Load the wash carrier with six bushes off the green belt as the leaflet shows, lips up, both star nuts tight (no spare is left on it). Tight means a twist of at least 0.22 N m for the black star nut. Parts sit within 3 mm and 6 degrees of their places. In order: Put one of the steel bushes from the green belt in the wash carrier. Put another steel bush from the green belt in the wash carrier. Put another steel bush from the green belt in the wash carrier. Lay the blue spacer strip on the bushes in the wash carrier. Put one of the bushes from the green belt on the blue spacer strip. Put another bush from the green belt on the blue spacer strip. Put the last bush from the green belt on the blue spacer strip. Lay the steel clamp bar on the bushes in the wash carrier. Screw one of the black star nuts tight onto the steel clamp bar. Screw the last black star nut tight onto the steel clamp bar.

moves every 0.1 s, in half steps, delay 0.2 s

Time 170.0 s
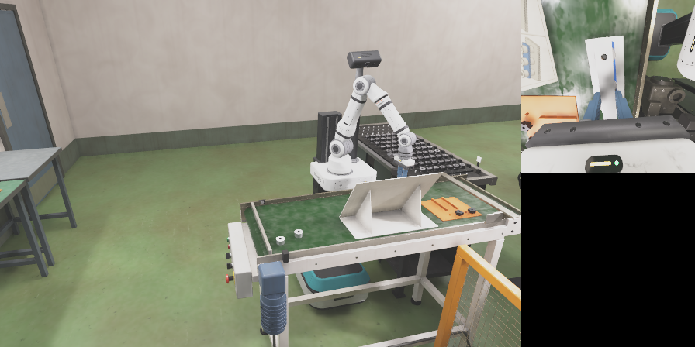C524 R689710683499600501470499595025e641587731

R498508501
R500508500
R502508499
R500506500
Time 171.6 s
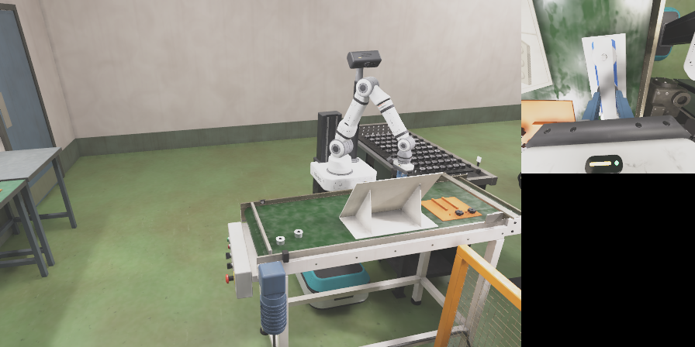C524 R689716683499600501470499595032e645589727

R500488500
R500470500500500500503
R508454494500496500500
R522446486500490500508
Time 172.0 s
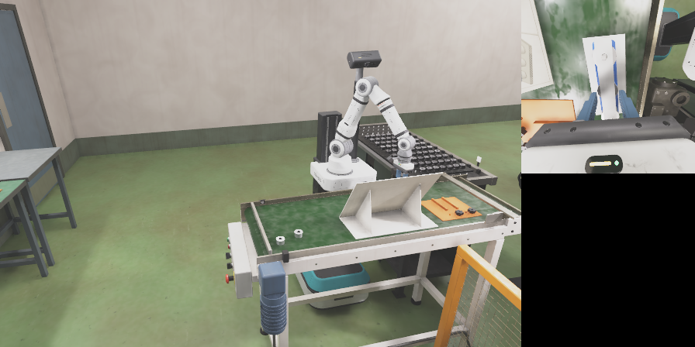C524 R689714683499600501470499595042e644589728

R547460470500478500500
R573482454500466500505
R587498443500458500500
R589502439500458500500
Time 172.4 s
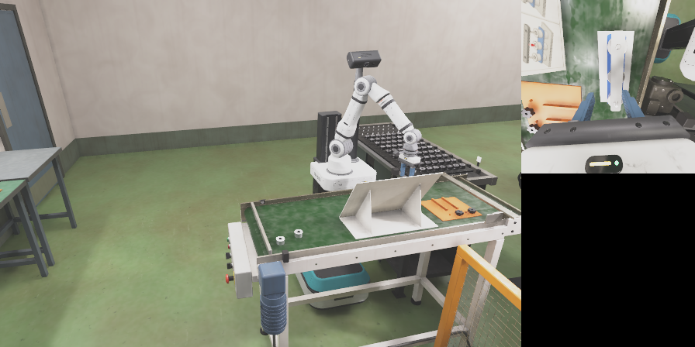C524 R696705678500600500459499591054e643588730

R584502438499458498500
R580506436499458498500
R575510430499458498500
R568516423499458498500
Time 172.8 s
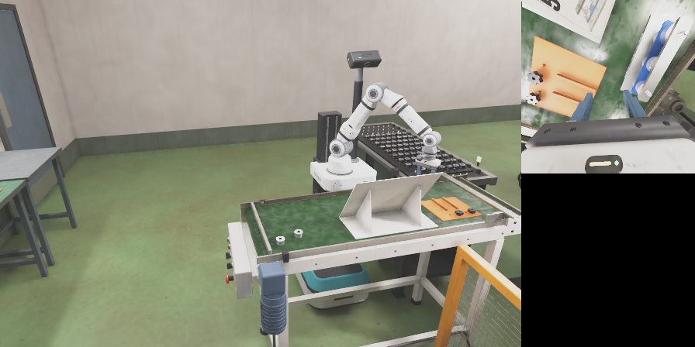C524 R715705665499600501432499573055e656595719

R560520419499458498500
R552524415500458500500
R546526411500458500500
R542528409499458498500
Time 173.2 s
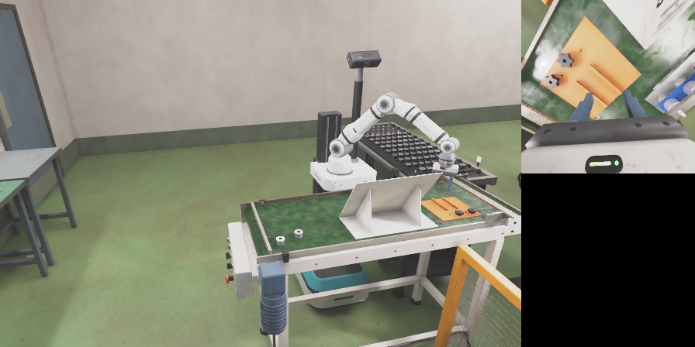C524 R729709648499600501412499548055e668607707

R537526418499464498500
R529524431499470498500
R520516450499478498500
R513510471497486500500
